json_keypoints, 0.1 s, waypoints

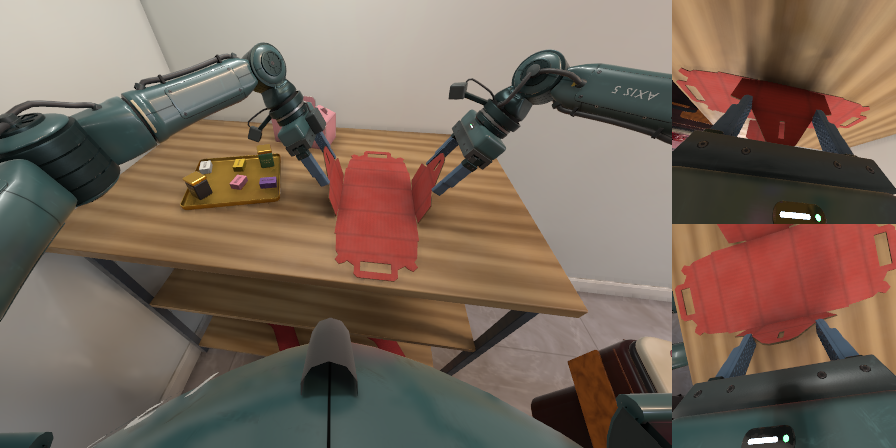R 532 -219 880, 8 48 -87, 99 -15 0, 85. L 566 10 879, -7 -49 -87, 99 -16 1, 85. Base. Head -1 46. Camera 109 -1 1175, 69 -1 -72, -2 -100 0
{"right": {"points": [522.9, -276.9, 984.7, 480.5, -211.2, 879.6, 583.9, -227.2, 880.1]}, "left": {"points": [574.3, 68.8, 983.9, 617.6, 2.0, 879.9, 514.3, 18.5, 878.9]}, "base": [0.0, 0.0, 0.000], "head": [-0.019, 0.805]}

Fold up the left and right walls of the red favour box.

{"right": {"points": [521.8, -287.8, 980.5, 481.3, -223.0, 875.1, 580.9, -238.5, 875.5]}, "left": {"points": [576.5, 76.5, 981.8, 617.7, 10.7, 877.3, 518.0, 26.5, 876.8]}, "base": [-0.2, 0.1, 0.000], "head": [-0.017, 0.792]}
